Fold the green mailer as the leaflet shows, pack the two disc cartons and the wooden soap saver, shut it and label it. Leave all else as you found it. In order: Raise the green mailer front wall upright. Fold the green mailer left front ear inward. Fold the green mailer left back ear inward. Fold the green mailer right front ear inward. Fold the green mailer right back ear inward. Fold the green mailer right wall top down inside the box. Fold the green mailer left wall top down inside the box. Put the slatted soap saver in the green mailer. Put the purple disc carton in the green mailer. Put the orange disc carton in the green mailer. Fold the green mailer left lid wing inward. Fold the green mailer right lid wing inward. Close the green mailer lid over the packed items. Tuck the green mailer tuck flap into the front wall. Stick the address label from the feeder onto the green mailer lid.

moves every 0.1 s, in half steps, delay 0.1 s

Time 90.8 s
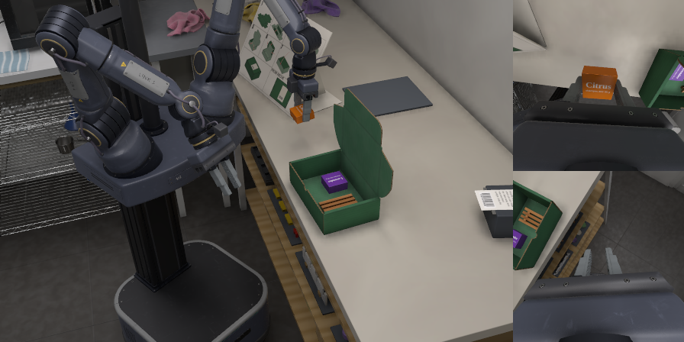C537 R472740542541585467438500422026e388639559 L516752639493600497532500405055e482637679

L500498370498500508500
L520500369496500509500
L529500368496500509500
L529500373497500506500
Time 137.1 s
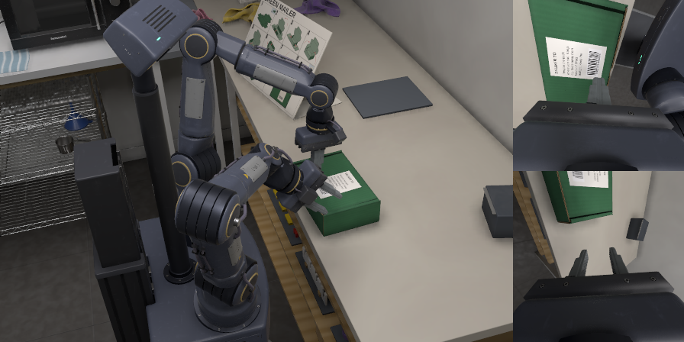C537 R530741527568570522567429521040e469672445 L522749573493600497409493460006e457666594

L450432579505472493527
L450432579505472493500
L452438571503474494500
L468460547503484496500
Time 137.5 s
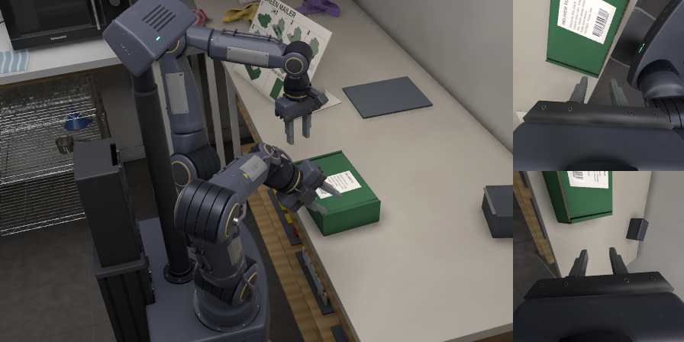C537 R530741527568570522567429521040e469672445 L512735590499600499418499443040e439668606

L486482521502494499500
L497496504503498501500
L500498500
hold
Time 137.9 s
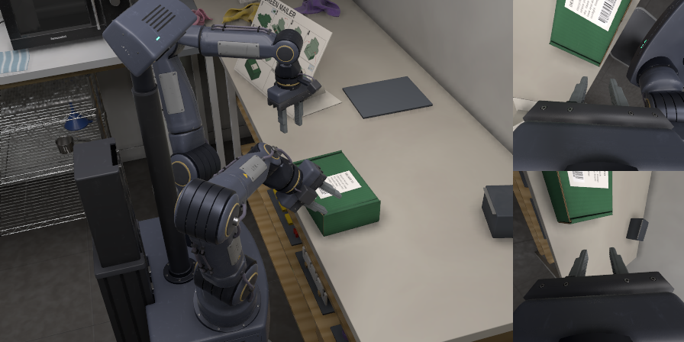C537 R530741527568570522567429521040e469672445 L509732594500600500421500438040e432670610

hold
hold
hold
hold
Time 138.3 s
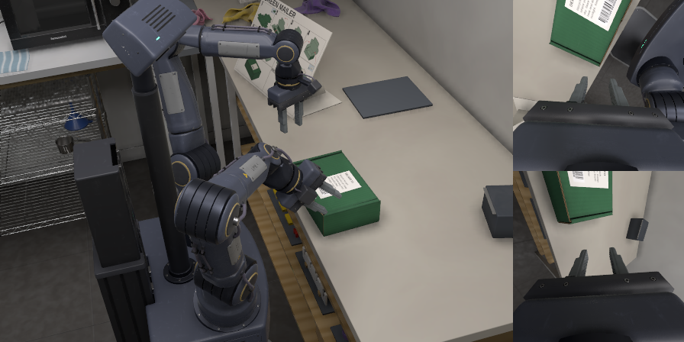C537 R530741527568570522567429521040e469672445 L509731594500600500421500438040e432670610

hold
hold
hold
hold
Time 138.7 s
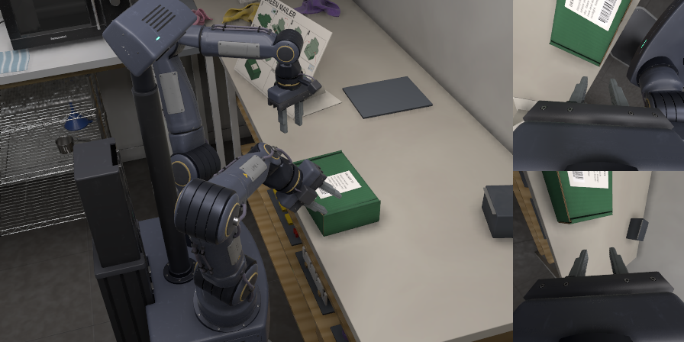C537 R530741527568570522567429521040e469672445 L509731594500600500421500438040e432670610

done
